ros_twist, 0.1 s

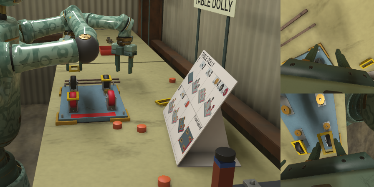R 381 96 133, -1 0 -100, -100 1 1, 42. L 606 197 88, 0 -1 -100, 75 -66 0, 57. Base. Camera 395 -1287 495, 18 93 -33, 98 -19 2

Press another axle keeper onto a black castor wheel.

right_twist: {linear: {x: -0.017, y: 0.057, z: -0.051}, angular: {x: 0.00, y: 0.00, z: 0.00}}
right_gripper: {position: 0.032}
left_twist: {linear: {x: 0.000, y: 0.000, z: 0.000}, angular: {x: 0.00, y: 0.00, z: 0.00}}
left_gripper: {position: 0.057}
cmd_vel: {linear: {x: 0.000, y: 0.000}, angular: {z: 0.00}}
